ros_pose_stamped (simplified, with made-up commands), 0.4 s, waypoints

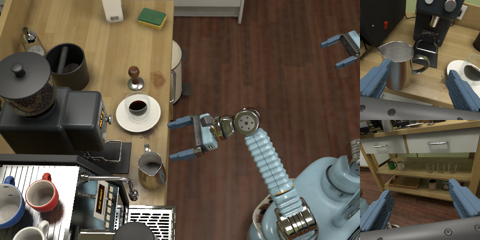R 380 -314 852, 37 91 -19, 93 -37 5, 94. L 450 430 1030, 58 72 -38, 78 -63 1, 94. Camera 1 809 2121, 38 -35 -86, -69 -73 -2
right_pose: {position: {x: 0.3796, y: -0.3142, z: 0.8522}, orientation: {x: -0.629, y: -0.443, z: -0.538, w: 0.342}}
right_gripper: {position: 0.0940}
left_pose: {position: {x: 0.4501, y: 0.4303, z: 1.0297}, orientation: {x: -0.749, y: -0.360, z: -0.502, w: 0.238}}
left_gripper: {position: 0.0940}

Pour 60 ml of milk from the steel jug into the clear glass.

right_pose: {position: {x: 0.3789, y: -0.3138, z: 0.8526}, orientation: {x: -0.629, y: -0.444, z: -0.539, w: 0.342}}
left_pose: {position: {x: 0.4181, y: 0.4606, z: 1.0297}, orientation: {x: -0.738, y: -0.404, z: -0.473, w: 0.260}}
